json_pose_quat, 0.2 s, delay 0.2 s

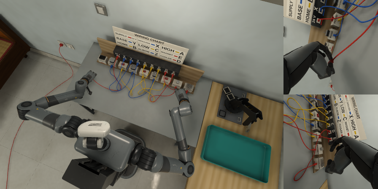R 569 -297 1005, 48 -26 -84, 65 74 14, 16, tips 18 23 107, 26 69 109, 6 44 75, -13 40 67. L 464 443 888, 25 48 -84, -95 27 -13, 1, tips 17 -33 108, 25 -55 109, 6 -45 63, -14 -43 56. Base. Camera 95 -193 2108, 31 14 -94, 41 -91 0
{"right": {"position": [0.569, -0.297, 1.005], "rotation": [0.280, 0.357, 0.890, -0.031], "gripper": 0.016, "thumb": [0.018, 0.023, 0.107], "index": [0.026, 0.069, 0.109], "middle": [0.006, 0.044, 0.075], "ring": [-0.013, 0.040, 0.067]}, "left": {"position": [0.464, 0.443, 0.888], "rotation": [0.257, -0.592, 0.755, 0.116], "gripper": 0.001, "thumb": [0.017, -0.033, 0.108], "index": [0.025, -0.055, 0.109], "middle": [0.006, -0.045, 0.063], "ring": [-0.014, -0.043, 0.056]}, "base": [0.000, 0.000, 0.000]}

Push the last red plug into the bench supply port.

{"right": {"thumb": [0.018, 0.023, 0.108], "ring": [-0.013, 0.040, 0.066]}, "left": {"position": [0.523, 0.447, 0.897], "rotation": [0.279, -0.378, 0.882, 0.036], "gripper": 0.000, "thumb": [0.021, -0.050, 0.100], "index": [0.024, -0.039, 0.098], "middle": [0.006, -0.045, 0.064], "ring": [-0.013, -0.043, 0.056]}}
